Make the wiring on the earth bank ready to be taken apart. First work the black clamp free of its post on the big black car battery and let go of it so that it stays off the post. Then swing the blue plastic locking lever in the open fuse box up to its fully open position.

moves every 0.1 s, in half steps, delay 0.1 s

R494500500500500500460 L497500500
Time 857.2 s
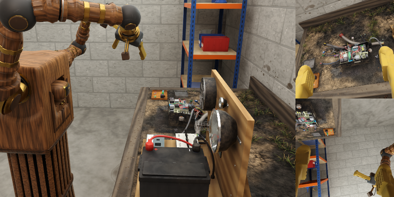C521 R484552500493560579407467518100e413513427 L472544617586551504500507400100e391573654

R501506496496498496460
R513516490489496492460
R528532483479492488473
R539544477471488484500
R546554472466486481500
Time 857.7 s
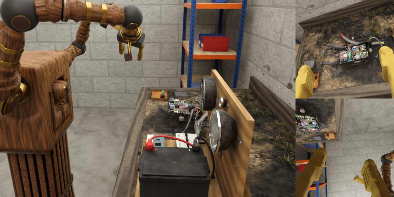C521 R487554498494566575406472517056e415513429 L472544617586551504500507400100e391572654

R552560469463484478500
R555564466461484477500
R555564466460484475500
R556566465457484475500 L494498500
R556564465457484475500
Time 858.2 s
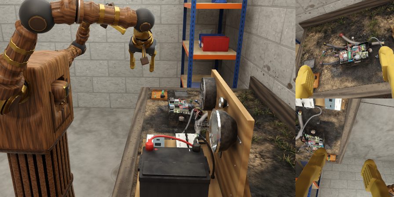C521 R498567492498583556401489512056e422515437 L472544617586551504500507400100e391572654

R557564464457484475500
R556562462459484474500
R554560458459482477500
R552558455459482480500
R550558451457480484500
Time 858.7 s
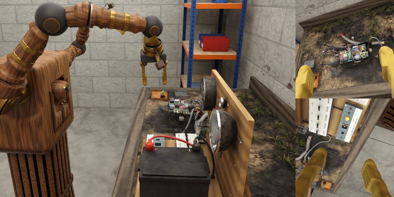C521 R510579485507595531400507500056e428518447 L472544617586551504500507400100e390573654

R549556447454480487500
R547556443455480489500
R546552441453480491500
R546552441453480491500
R544552440453478491500
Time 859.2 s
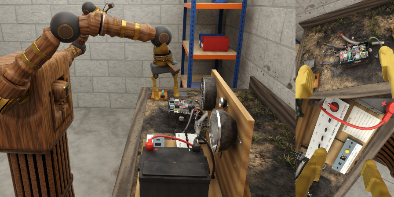C521 R520590474511599503402512484056e435524455 L472544617586551504500507400100e390573654

R544552440455478489500
R544550440455478489500
R544550440455480489500
R546550441455480489500
R541546446456482491500
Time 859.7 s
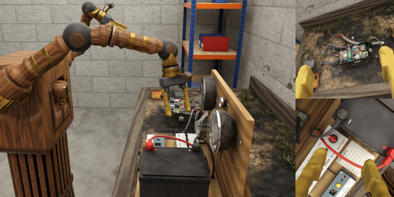C521 R531601461519594472407509465056e443534464 L472544618586551504500507400100e390573654

R537542450460482492500
R529534458467484494500
R522528466473486493500
R512518476
R503510486489494497500
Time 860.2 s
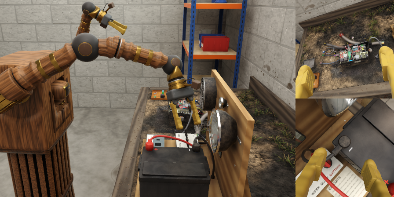C521 R538608454526586456411504455056e446541467 L472544617586551504500507400100e390573654

hold
hold
hold
hold
R492498500
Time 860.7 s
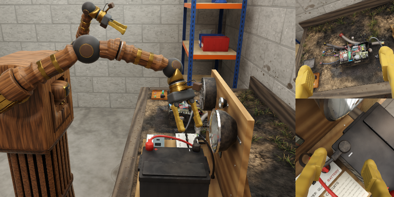C521 R539609453527584453411503454056e447542468 L472544617586551504500507400100e390573654

R490498499
hold
hold
hold
R497518486500502500490
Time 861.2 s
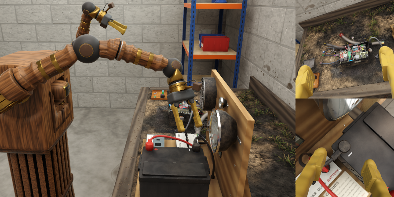C521 R539609452527584453411503454056e447542468 L472544617586551504500507400100e390573654

R502536474
R506552465
R506552465500500503497
R504546470
R501538476499500501497
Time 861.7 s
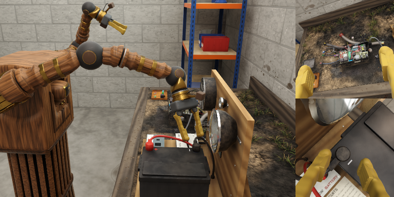C521 R541616448526585453411502455043e449547466 L472544617586551504500507400100e390573654

R500536480
R497532483
R493522487
hold
hold
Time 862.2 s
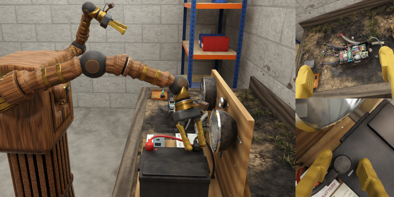C521 R543623444525585453411501455040e452554464 L472544617586551504500507400100e390573654

R489500500500498500460
R489500500
hold
R482498496500500500500
hold
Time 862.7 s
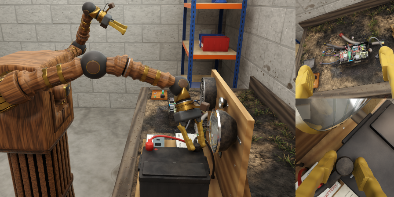C521 R544623444526585453411502454026e453555464 L472544618586551504500507400100e390573654

hold
hold
hold
R484498499500488500500
R487496499500476500500 L496496499
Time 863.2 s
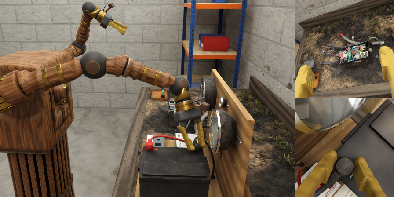C521 R544623444526585453411502454026e453554464 L472544618586551504500507400100e390573654

R489496500500466500500e505504474
R489494500500464500500
R487494499499484501500
R486492497499508501500
R484492496499530501500
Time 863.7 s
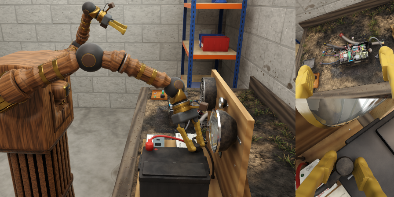C521 R544623444533584458419502441026e451548461 L472544617586551504500507400100e390572654

R480492498499542501500
R479494496499544501500
R476492496499536501500
R479488496500518500500
R479486496500500500500
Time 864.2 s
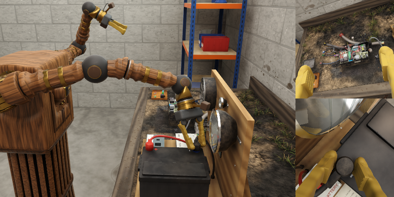C521 R544622444521585451408501461026e454558463 L472544618586551504500507400100e390572654

R482480499500488500500
R482472499500482500500
R483464497
R482462499
R484466496
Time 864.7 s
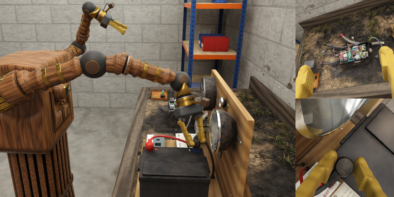C521 R543619444524585453410501456026e452554463 L472544618586551504500507400100e390572654

hold
R487488502
hold
hold
hold
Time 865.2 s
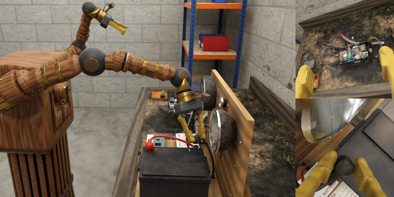C521 R543615444524585453411500455026e452552463 L472544617586551504500507400100e390572654

hold
R484496499
R482496505504502496500
R478494512510506496500
R472490520518512493500
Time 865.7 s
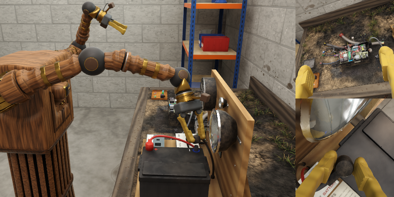C521 R543615444524585453410502456026e451550463 L472544617586551504500507400100e390572654

R467488529527518492500
R462490536531524491500
R460492539534526491500
R458496538537528491500
R458498535538528492500
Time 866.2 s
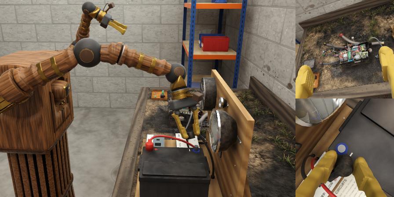C521 R538615450523591465406512469026e449544462 L472544617586551504500507400100e390572654

R460502530537530494500
R461506526537530497500
R462510525537530497500
R464514520537530497500
R466518515535528498500
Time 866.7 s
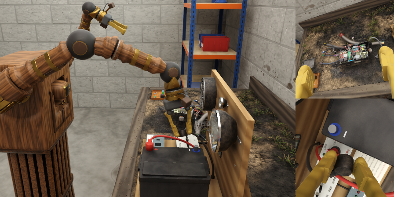C521 R532617456521597485402521496026e445536456 L472544617586551504500507400100e390572654

R471524513530526498500
R475538512524520498500e524540470
R478556509
R483570506510506498500
R487580502506504500500
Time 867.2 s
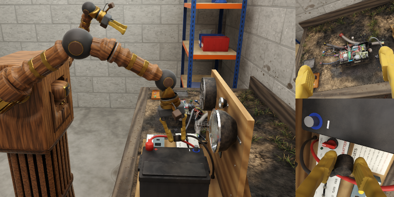C521 R528625458521598497403521511026e445536451 L472544617586551504500507400100e391572654

R490584502
R492588500503504500500
R492584500
R492576500
R492558500501502501500
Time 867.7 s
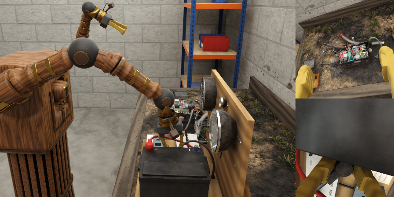C521 R527640458521598499403521513026e448542451 L472544617586551504500507400100e391572654

R493536502
R494516500
hold
hold
hold
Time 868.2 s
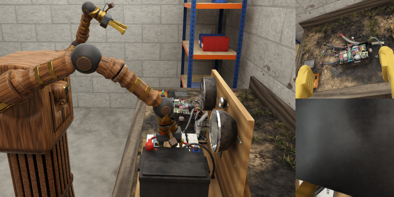C521 R527646458521598499403521514026e450547451 L472544617586551504500507400100e391572654

hold
hold
hold
R496500501497500500518 L497498500500500500460
L497498500500500500460
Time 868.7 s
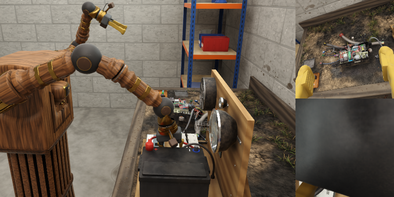C521 R527646458521598499403521514026e450547451 L472544617586551504500507400100e391572654

L497498500500500500460
R496498501500500500500 L497498500500500500460
hold
hold
R494484500
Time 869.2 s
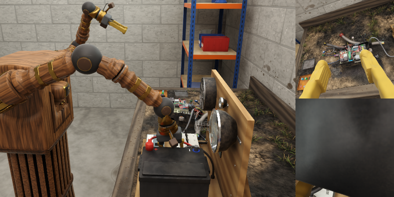C521 R527646458520598500403520514044e450547451 L472544617586551504500507400048e391572654

R492458500
R492424500
R489394500e489476495 L494496500
R487374502499500499500e481466493
R484362502
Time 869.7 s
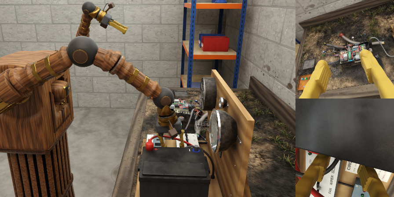C521 R526632459521598499403521514044e446538450 L472544617586551504500507400048e391572654

R470360505499500499503
R454364511499500496500
R430376515497500492508
R406394520496500487500
R389408523494500486505e414420520
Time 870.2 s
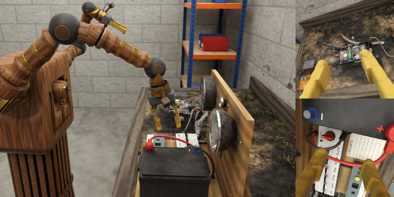C521 R519609460524597498404524514053e436525451 L472544617586551504500507400048e391572654

R380416526493500485500e406426523
R377420526493500485506
R377422526493502485500
R382426525494502486504
R389432523496502487500e408466506
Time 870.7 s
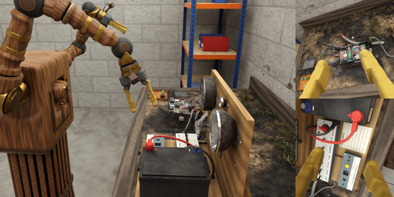C521 R497593465534594493407535513067e411506456 L472544617586551504500507400048e391572654

R401444522496500490500e442480444
R420454517497500492500e478498396
R444464512497500492500e508508391
R470468505e521512423
R486470503500500492503
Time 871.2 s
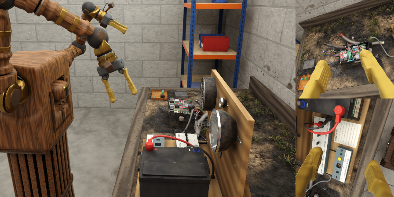C521 R481586469539592491409540512068e394500447 L472544617586551504500507400048e391572654

R493476502500500494500
hold
hold
hold
hold
hold
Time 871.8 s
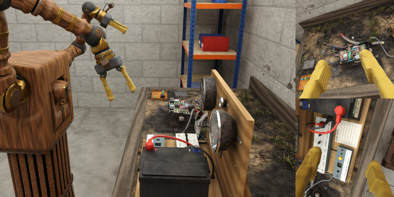C521 R480584469540591490409541512071e393501442 L472544617586551504500507400048e391572654

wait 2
R499482501
R499478501 L494496500
R496474501
R496476501 L493496499
hold
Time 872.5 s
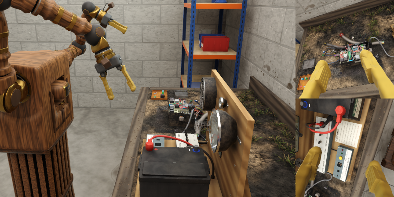C521 R480584469539591490409540512071e393501442 L471544617586551504500507400048e391572654

hold
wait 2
L499496501
L504494504503500497500
L516492512506500494500
L530488521510498493500
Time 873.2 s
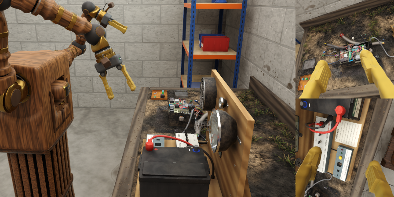C521 R480583469539591490409540512071e393501442 L472543618586551504500508400048e391572654

L546484530515498490500
L560480541524496487500
L573478554531496485500
L585478565541494484500
L595476578551492482500
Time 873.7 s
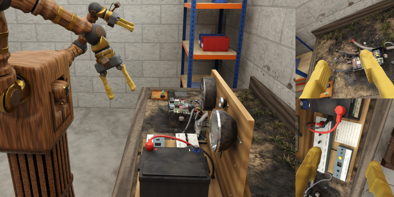C521 R480583469539591490409540512071e393501442 L485540626590542514504524403048e393571654

L602478587563490483500
L606478597575488486500
L608482604588486490500e548476488
L605486607603486494500e549474486
L604488606617486502500
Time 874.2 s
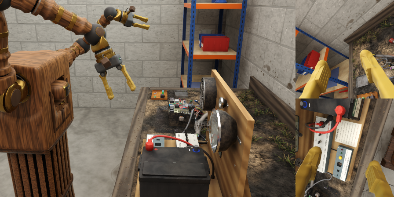C521 R480583469539591491409540512071e393501442 L506537644591522536514566426048e398569653

L598494597632486510500
R497480500 L595502586645488520500
L592514569658490530500e560478481
L590530554669492541500e559476479
L585548535679494553500
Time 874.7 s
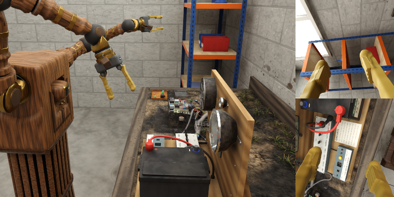C521 R480583469539592490409540512071e393501442 L524537660587493549508600501048e403568651

L582572521686496563500
L577600510691498573500
L565622504694502581500
L550628501697506584500
L530624501695512586500
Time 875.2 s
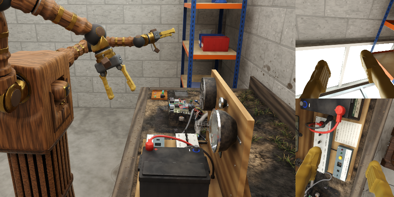C521 R480583469539592491409540512071e393501442 L542556663595482526476512596048e410566649

L510622510692516586500
L492626528685518587500
L473628551678518589500
L455628579669516590500
L438620599659516592500
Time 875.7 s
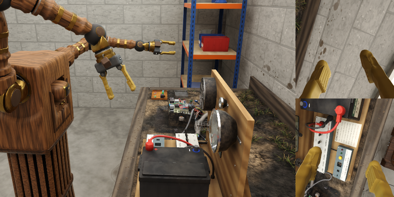C521 R480583469539592490409540512071e393501442 L543579668599513510507413548048e411563648

L423606615647514592500e535490484
L412586623635512591500e534494485
L403566629620510588500e535492484
L400546626606506583500e535492484
L402528619592504578500e538488481
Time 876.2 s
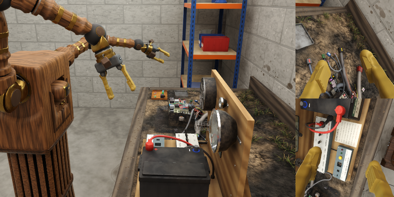C521 R480583469539592490409540512071e393501442 L529599694578551536562436455048e411561648

L406514606579502571500e539490482
L414502592566500561500e539490482
L424494574553500551500e535492484
L437490556540498542500e538492481
L451490539527498529500
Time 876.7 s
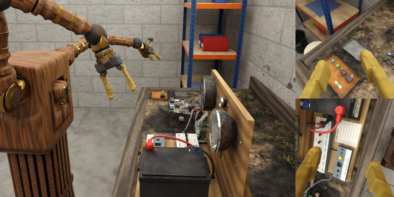C521 R480583469539592490409540512071e393501442 L516601711558557558576486437048e411560647

L466492520516498518500
L478494509
hold
hold
hold
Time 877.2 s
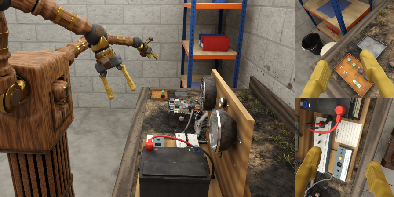C521 R480583469539592490409540512071e393501442 L512600715552557564577500437048e412560647

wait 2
R497482500 L490498496
R497490500e525514500 L490504496e534508485
R497500500e525526500 L489516497e534520485
R497514500e525540500 L489528497e532532487
R497528500e526552502 L489542497e534544485
R497540500e527560504 L490552496e534552485
